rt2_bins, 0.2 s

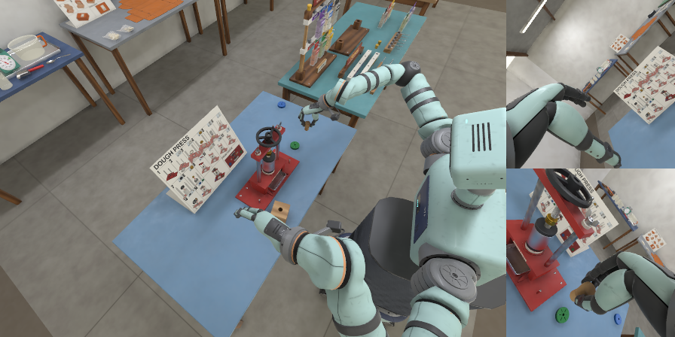R 564 -246 281, -1 0 -100, 100 6 -1, 16, tips 13 23 104, 18 52 106, 4 52 105. L 547 312 500, 40 -9 -91, -89 19 -41, 81, tips 13 10 103, 18 -89 104, 3 -89 105. Base. Camera 459 478 1019, 26 -49 -83, -92 -40 -5

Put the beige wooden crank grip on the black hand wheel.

0 146 143 160 128 128 128 251 128 128 128 128 128 128 128 128 128 128 128 128 128 128 128 0 128 128 128 128 128 128 128 128 128 128 128 128
